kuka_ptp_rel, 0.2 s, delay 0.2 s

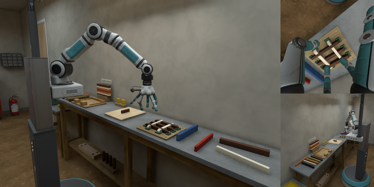R joints 47 41 89 0 50 -54, 465 -439 170, 0 0 -100, 99 11 0, 72, tips 0 -44 147, 113 -37 129, 26 35 147, -26 36 147, -113 -36 129. Torso joints 816. Base. Camera -272 -1279 484, 62 76 -19, 78 -63 1

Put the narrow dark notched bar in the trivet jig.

END
